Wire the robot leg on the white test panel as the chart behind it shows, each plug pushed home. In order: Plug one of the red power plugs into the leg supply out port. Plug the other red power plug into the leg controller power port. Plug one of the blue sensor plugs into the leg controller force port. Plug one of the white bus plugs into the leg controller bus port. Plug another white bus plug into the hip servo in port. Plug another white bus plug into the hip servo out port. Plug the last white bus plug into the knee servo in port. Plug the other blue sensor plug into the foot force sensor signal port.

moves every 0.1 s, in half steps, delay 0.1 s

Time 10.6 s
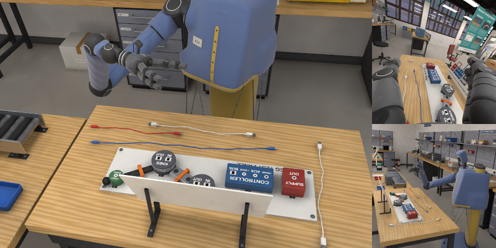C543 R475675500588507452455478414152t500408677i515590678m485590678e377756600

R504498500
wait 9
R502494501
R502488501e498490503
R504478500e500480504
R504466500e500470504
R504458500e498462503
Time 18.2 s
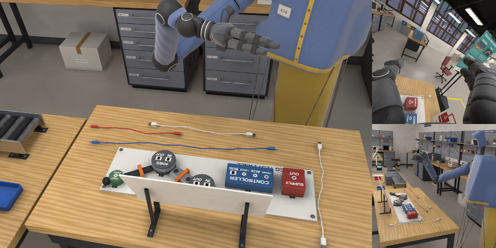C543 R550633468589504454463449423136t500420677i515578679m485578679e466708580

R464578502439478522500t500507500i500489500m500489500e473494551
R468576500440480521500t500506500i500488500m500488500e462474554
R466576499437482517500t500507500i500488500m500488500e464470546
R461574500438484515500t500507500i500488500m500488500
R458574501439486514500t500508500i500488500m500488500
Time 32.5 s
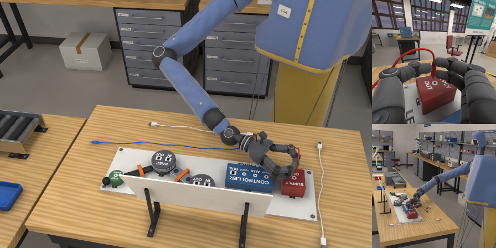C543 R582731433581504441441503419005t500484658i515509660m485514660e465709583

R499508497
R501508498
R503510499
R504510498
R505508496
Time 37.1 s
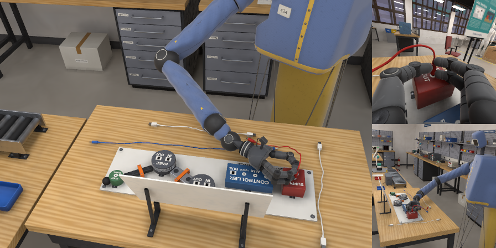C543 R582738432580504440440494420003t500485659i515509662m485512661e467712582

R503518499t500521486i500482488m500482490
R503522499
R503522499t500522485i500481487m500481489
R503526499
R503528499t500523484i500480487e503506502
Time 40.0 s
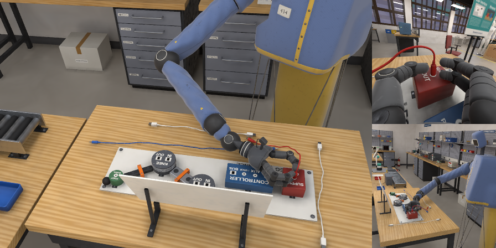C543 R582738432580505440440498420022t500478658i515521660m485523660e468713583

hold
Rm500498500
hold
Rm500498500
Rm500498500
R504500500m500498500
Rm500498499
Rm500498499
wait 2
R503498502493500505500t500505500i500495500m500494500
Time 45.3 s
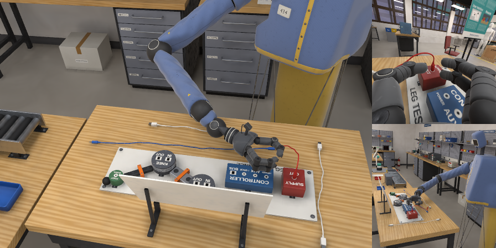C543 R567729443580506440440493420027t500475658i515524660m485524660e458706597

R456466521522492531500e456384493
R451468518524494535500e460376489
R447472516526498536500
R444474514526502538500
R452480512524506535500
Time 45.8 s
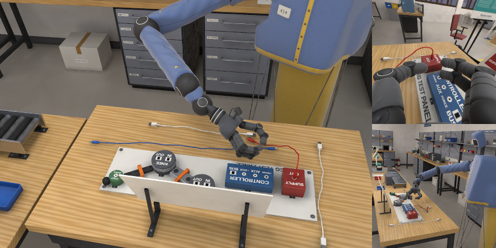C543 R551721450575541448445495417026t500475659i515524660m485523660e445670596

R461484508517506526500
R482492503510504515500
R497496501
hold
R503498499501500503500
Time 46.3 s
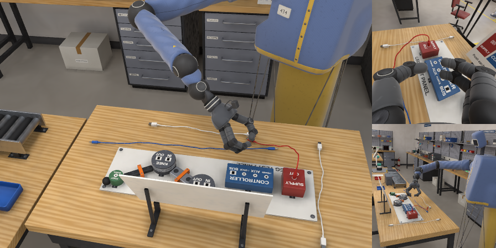C543 R544719451566557450443495418026t500475659i515524660m485523660e444661594

hold
B499500500
B492500500
B479500501
B466501501
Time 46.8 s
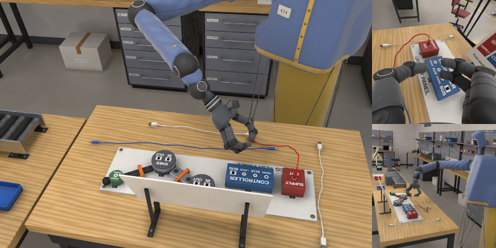C543 R544719452565558451443495418026t500475659i515524660m485523660e445660595

B455501501
B447501501
B442501501
B442500501
B448500501
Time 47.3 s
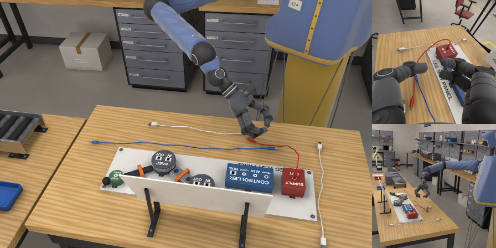C543 R563719471565558451443494418026t500475659i515524660m485523660e462660613

B456501501
B468501500
B482500500
hold
hold
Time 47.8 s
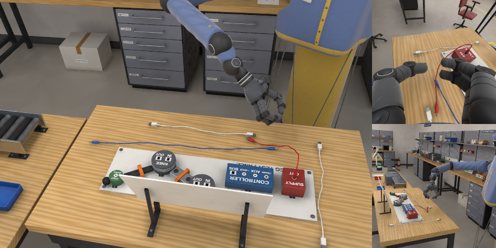C543 R577719486565558451443494418026t500475659i515524660m485523660e476661627

hold
hold
hold
hold
hold
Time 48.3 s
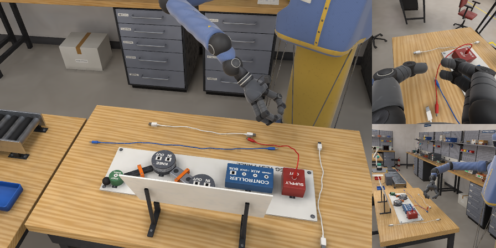C543 R577719486565558451443494418026t500475659i515524660m485523660e476660628

hold
R498514496510498510500
R490528494522498522500
R485540489530498531500
R482546487535496539500e543414393
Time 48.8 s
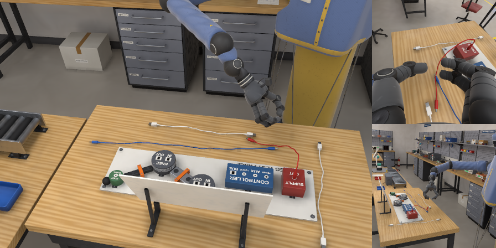C543 R575723485561566456444497417026t500475659i515524660m485523660e478656621

R480548491537496544500e559404382
R480548495535498548500
R481548501532498548500
R482550503531498550500
R480548507529498554500e600442382
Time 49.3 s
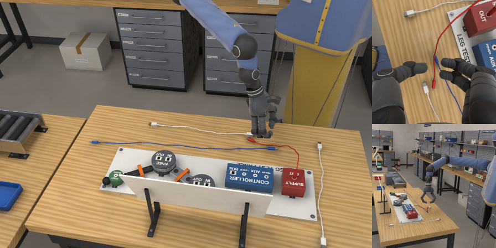C543 R569737484532593483447503415026t500475659i515523660m485523660e493635593

R481546510526500552500e605452390
R481544512518500538500
R481542512510500522500
R487526511
R497508505
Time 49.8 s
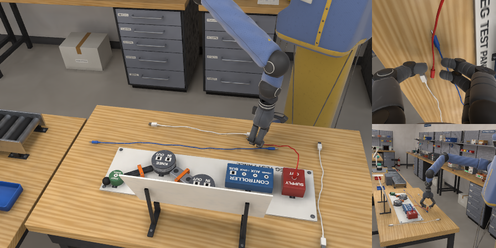C543 R562751487497600502446500416026t500475659i515524660m485523660e511627572

R502498501
hold
hold
hold
hold
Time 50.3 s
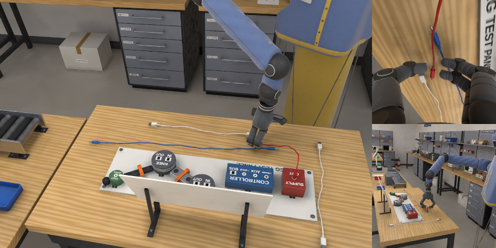C543 R561752487496600503447500415026t500475659i515524660m485523660e512628571

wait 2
R502498501
R501500503
R497502505
R494502506502502501500
R494504506
R497504505500502500500
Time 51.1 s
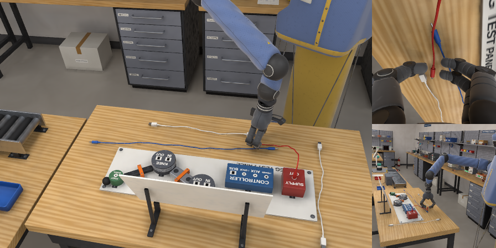C543 R560753488496600503446500416026t500475659i515524660m485523660e511628572

R495504504499502502500
R494504506499502502500
R496504507500502500500
R496506507500502500500
R495506504
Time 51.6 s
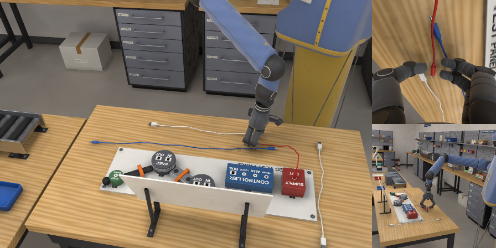C543 R558755490495600503444500417026t500475659i515524660m485523660e510629573

R496506502
R498506503
R497506505
R497506505
R498506503
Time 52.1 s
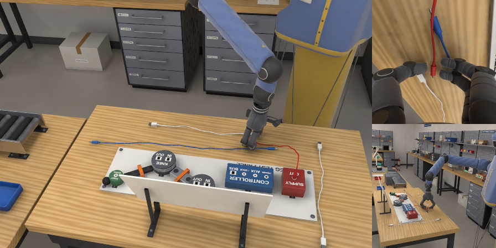C543 R556757491495600503444500417026t500475659i515524660m485523660e509631574

R496508502
R496508502
R504496500
Ri500502502
hold
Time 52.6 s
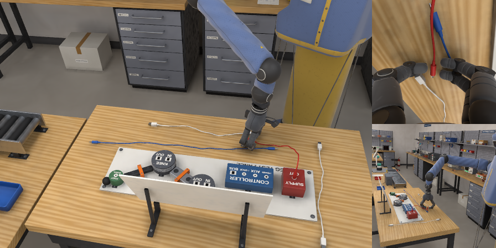C543 R555758491495600503444500417026t500475658i515523659m485523660e508632575

R502498501i500501501
hold
hold
Rt500505500i500496501m500495500
R504498500
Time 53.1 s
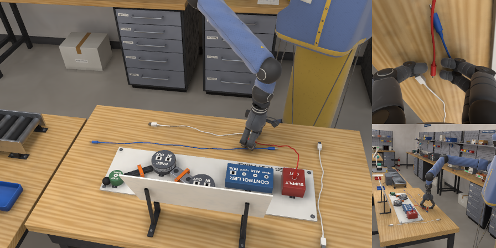C543 R555758491495600503444500417026t500475659i515523660m485523660e508632575

Ri500495500m500495500
Rt500503500i500495500m500495500
Rt500503500i500495500m500495500
R503498499t500503500i500495500m500495500
Rt500504500i500495500m500495500
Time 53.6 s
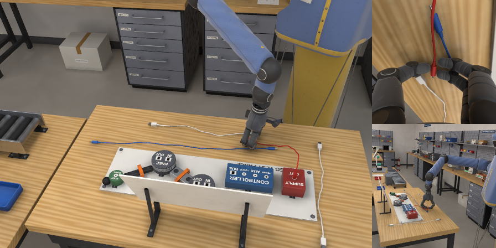C543 R556758491495600503444500417013t500481659i515517660m485516660e508632574

Rt500504500i500495500m500495500
Rt500499500i500495500m500500499
R504500500t500500499i500500501m500499499
Rt500507496i500495497m500493497
Rt500515491i500491494m500488494
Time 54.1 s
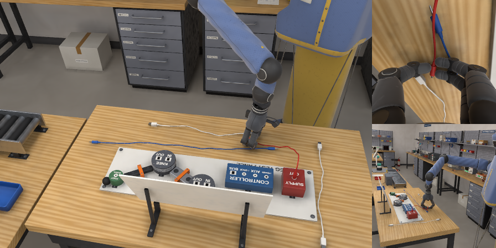C543 R556758491495600503444500417007t500482659i515511660m485513660e508632574

R502500501t500518489i500487492m500485492
R502500501
Ri500487493
hold
hold
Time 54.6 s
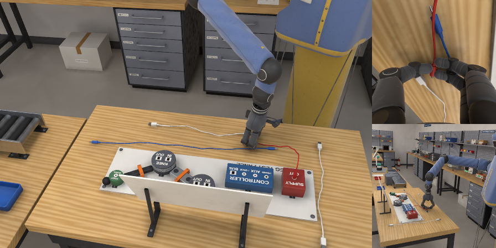C543 R556758491495600503444500417003t500485658i515510659m485511659e508632574

Rt500517490
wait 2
R503468488
R503436474e521446487
R504414461498502499500i500487493m500485492e529420486
R506408453497500498500e523436492
R503420451483498486500e480472528
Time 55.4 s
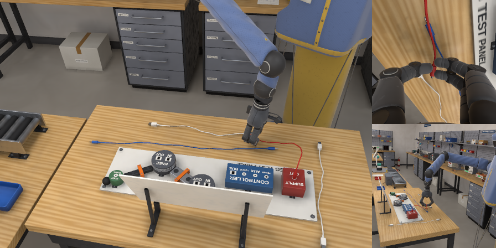C543 R556747486496600502444500417002t500486658i515510659m485511660e512621572

R500444452468498472500e427522571
R498462448458500464500e407562590
R503478442455502462500
R512482442453504461500
R518480448455506462500
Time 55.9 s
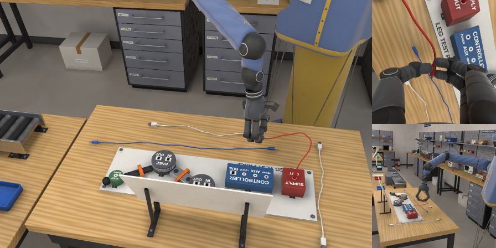C543 R557732470519595474443489419002t500486658i515510659m485511660e497626588

R514474460453510461500e434608596
R506468469454512460500e442610601
R492470461453510457500e457622591
R482478443454506455500e478632566
R480494426457502455500e502642536
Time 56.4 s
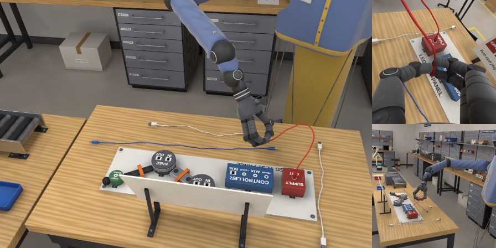C543 R559724457544565438431481430002t500486658i515510659m485511660e482652611

R483510417461498452500e526648508
R495530433463494451500e542652492
R507544456465492452500
R512550475472494461500
R516548484481498473500
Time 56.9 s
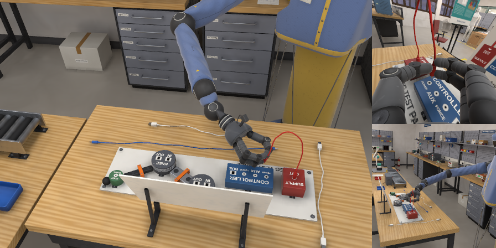C543 R557727439565519427427489432002t500486659i515510659m485511660e489688612

R515536490490500485500
hold
R503502499
hold
hold
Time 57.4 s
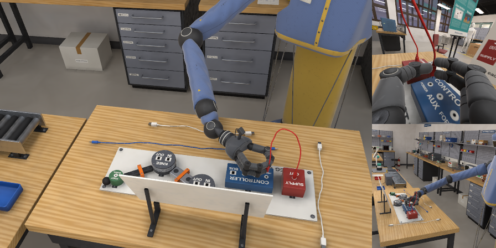C543 R558734436568505427427492432002t500486659i515510659m485511660e496701610

hold
hold
R504496498
hold
hold
hold
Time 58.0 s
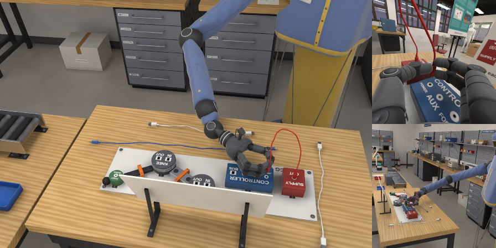C543 R559734436568504427427492432002t500486659i515510659m485511660e496702610

R503498502
R503500502
R502504504498502499500
R501506505497506498500
R500508507497506498500
R499508506497506498500
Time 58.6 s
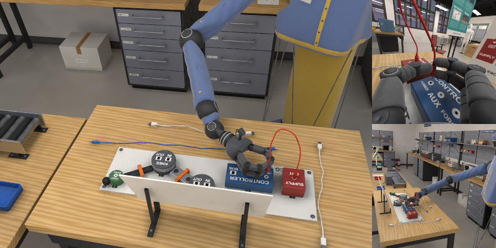C543 R558735437566503425425492434002t500486659i515510659m485511660e497704611

R500508504497506498500
R501508505498506496500
R503508502498504496500e507514504
R505506499497504498500
R506504497
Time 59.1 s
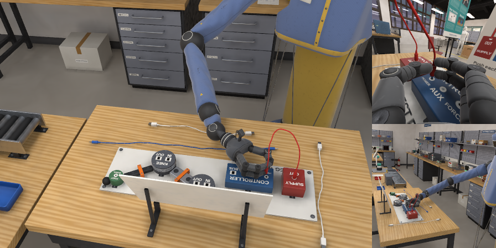C543 R558738437562499422422492438002t500486659i515510659m485511660e498708614

R506504497
R505502496
R506502497
R506500497
R505500496
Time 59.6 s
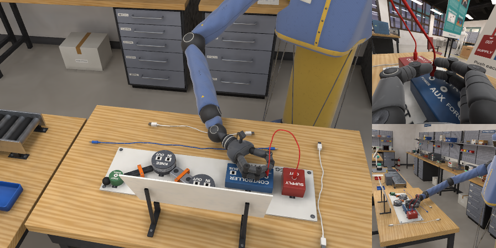C543 R559739436562498421422492439002t500486659i515510659m485511660e499710613

R504500498
R505500499
R505502499
R506502497
R503498499
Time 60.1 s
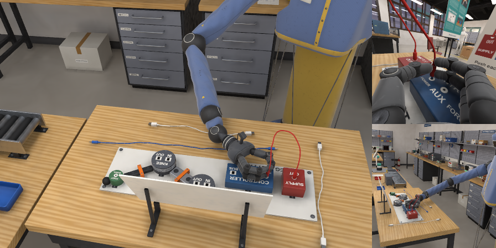C543 R559740436562498421422492439002t500486659i515510660m485511660e500710613

R502498501
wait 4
Rt500519487i500485491m500483491
R503500499t500522485i500482489m500480489
R502502501t500522484m500480488
Rt500523484
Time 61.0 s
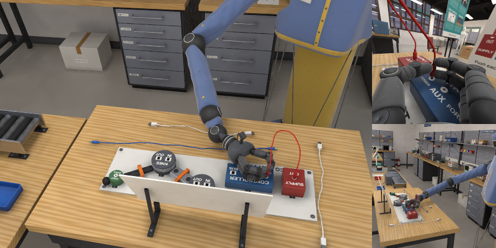C543 R559740436562498421422492439002t500486659i515510660m485511660e500710613

R502504501
R501506503
R501508503
R501512503
R501516503
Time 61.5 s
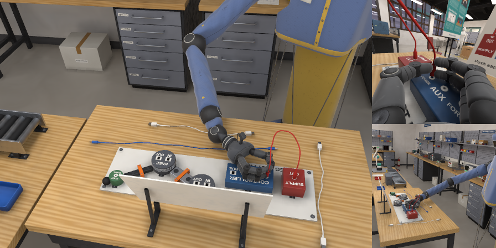C543 R559740436562498421422492439002t500486659i515510660m485511660e500711613

R501518503
R501522503
R501526503
R501530503501500498500
R501500498500500500500
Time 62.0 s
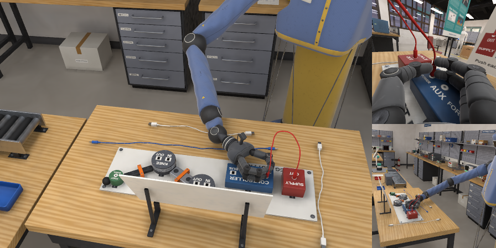C543 R559742436562501421422490438002t500486659i515510660m485511660e500710612

R499496502499500495500
hold
hold
hold
hold
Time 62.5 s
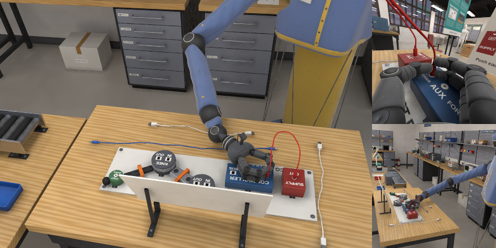C543 R559742436562502421422491438002t500486659i515510660m485511661e499710613

hold
R499496502498500496500
R499496502501500498500
R499498502503500499500
R499502502
R499506502
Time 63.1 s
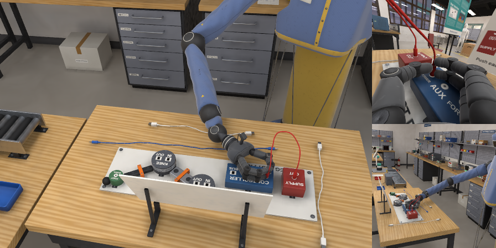C543 R559742436562503422422491438002t500486659i515510660m485511661e499709613

R499508502
R499512502
R499516502
R499520502
R499524502
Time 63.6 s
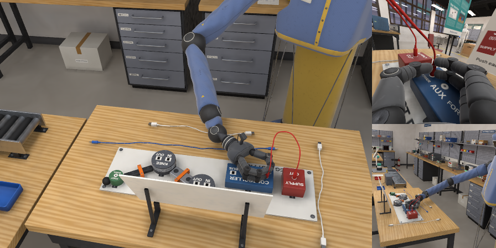C543 R559742436562502422422491438002t500486659i515510660m485511661e499709612

R499526502
R501500498500500500500
R500500500501500498500
hold
hold
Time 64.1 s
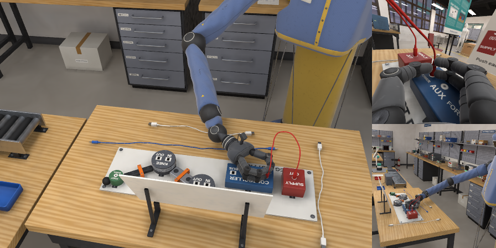C543 R559742436562503422422491438002t500486659i515510660m485511661e499709612

hold
hold
R500500504t500518488i500486492m500485491
Rt500506496i500495497m500494497
R497500505t500499500i500501500m500501500
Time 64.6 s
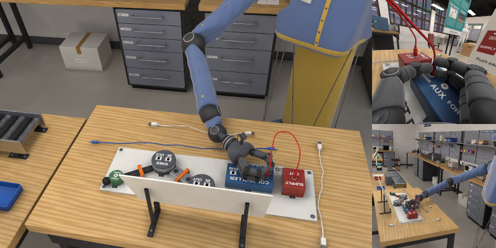C543 R559742436562503422422491438002t500486659i515510660m485511661e499710613

R496498507t500498500i500502500m500502500
R489496515t500497500i500504500m500503500
R483490525t500496500i500505500m500504500
R470478540t500490499i500512500m500513499
R460466553t500492499m500511499e465480554
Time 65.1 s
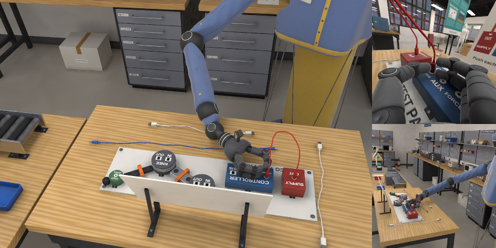C543 R555741440562503422422492438011t500481660i515514660m485515661e497709616

R454452564m500507499e458470561
R456444572500496504500t500499500e454460568
R480444588498488524500e444428565
R511452601497480542500e438398559
R545464602502480545500e446392550
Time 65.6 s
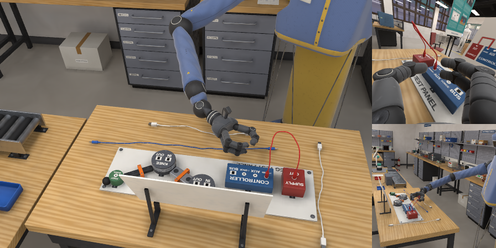C543 R546728461565509424426482435026t500475659i515523660m485524660e484698634

R567476601510486543500e457400542
R570474600521496535500e465410545
R566468602532504525500e471414543
R565470604539512513500e479426532
R567478601542520503500e485440526
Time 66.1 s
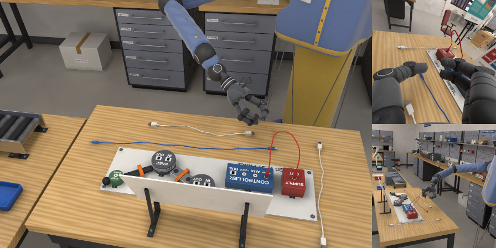C543 R562721489560541431435474428026t500475659i515523660m485524660e473673649

R558484584539520497500e490458517
R545486563531516495500e494470506
R525492533517510498500e496482502
Re498490499
hold
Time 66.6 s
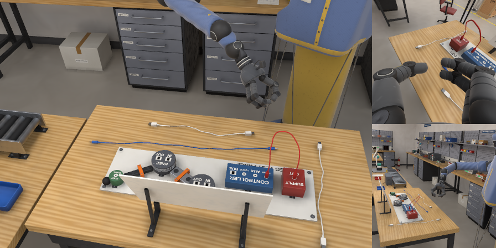C543 R573719506550557435424493435026t500475659i515523660m485524660e470662653

hold
hold
B505500500
B514500500
B523500500
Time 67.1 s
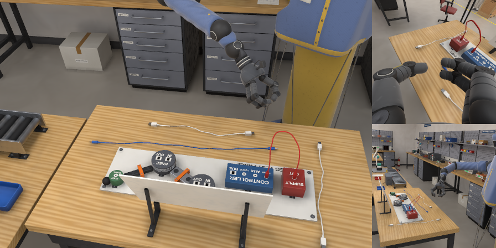C543 R572718506551557435425493435026t500475659i515523660m485524660e470662652

B532500499
B539500499
B543501499
B545501500
B547500500
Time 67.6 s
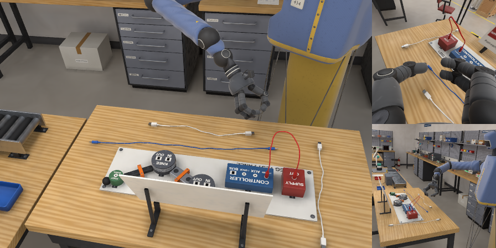C543 R558719490551557435424493435026t500475659i515523660m485524660e458662639

B544500499
B541501499
B535500500
B527500500
R505496503500500500500 B518500500
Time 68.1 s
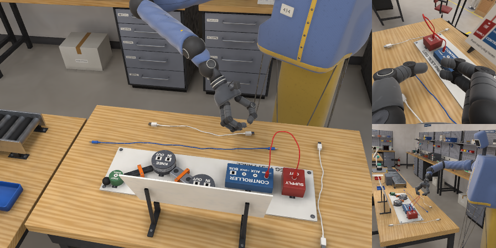C543 R543719474551557435424493435026t500475659i515523660m485524660e443662622

hold
hold
hold
hold
hold
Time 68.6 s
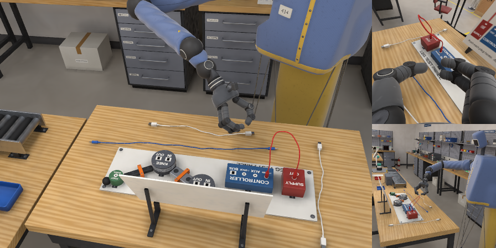C543 R542718472551557435424493435026t500475659i515523660m485524660e440662619

hold
hold
hold
R510504506489490519500
R517512510479478541500
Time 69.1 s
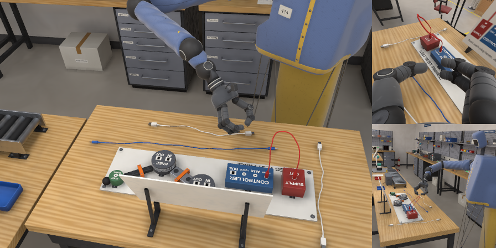C543 R542719472550557435425491434026t500475659i515523660m485524660e440662619

R523516516472466558500e502478480
R527514522470458568500e501466475
R527504537471452571500e499458481
R528492551475448568500e500454488
R527484557476444567500e499448495
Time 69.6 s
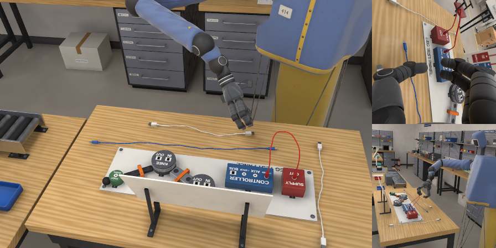C543 R547722479539565435475440424026t500475659i515523660m485524660e440655613

R523488557478440566500e499448495
R519496548481438565500e500450484
R514508536484438564500
R511520518485434563500
R511528502487432562500e513468450
